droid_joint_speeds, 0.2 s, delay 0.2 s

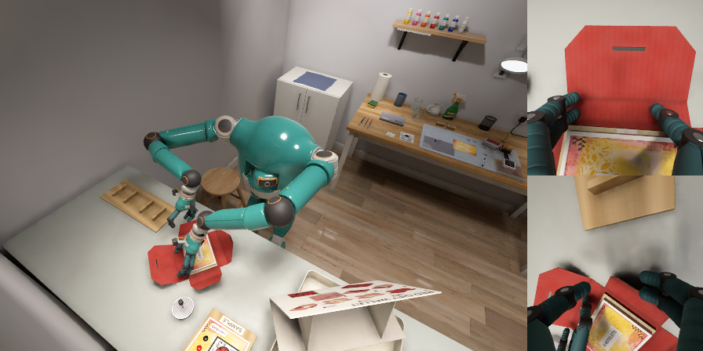R joints 74 68 -58 133 -121 94 85, 435 -222 61, 33 -13 -93, -93 9 -35, 59, tips 0 -39 137, 12 37 138, -12 37 137. L joints 116 23 -108 86 -118 43 -17, 559 -116 20, 48 -28 -83, -58 -81 -5, 93, tips 0 56 146, 12 -53 146, -12 -54 146. Torso joints 433. Base. Camera 857 366 981, -66 -32 -68, -50 86 7

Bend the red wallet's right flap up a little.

[0.00, 0.01, 0.01, 0.01, 0.00, 0.00, 0.00, 0.53, 0.000, 0.000, 0.000, 0.000, 0.000, 0.000, 0.000, 0.000, 0.000, 0.00, 0.00, 0.00, 0.00, 0.00, 0.00, 0.00, 0.25, 0.000, 0.000, 0.000, 0.000, 0.000, 0.000, 0.000, 0.000, 0.000, -0.001, 0.000, 0.000, 0.00]
